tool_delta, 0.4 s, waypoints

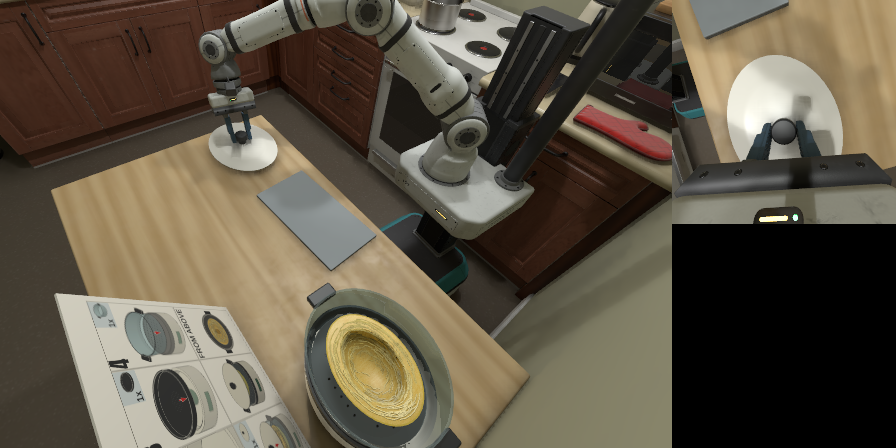R -231 577 739, 14 95 -28, -90 0 -44, 34. Base. Camera 1499, 6 79 60, 100 -7 0

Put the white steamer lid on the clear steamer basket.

R503500490500500500467 B500500500
